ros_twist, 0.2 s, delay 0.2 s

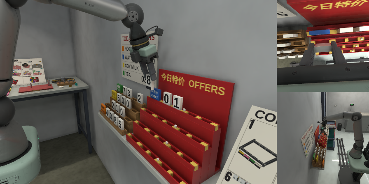R 554 -166 284, 34 0 -94, 1 -100 0, 35. Base. Camera 184 -683 408, 50 82 -28, 85 -52 0

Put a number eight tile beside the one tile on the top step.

twist: {linear: {x: 0.049, y: -0.222, z: 0.027}, angular: {x: 0.00, y: 0.00, z: 0.00}}
gripper: {position: 0.026}
cmd_vel: {linear: {x: 0.000, y: 0.000}, angular: {z: 0.00}}
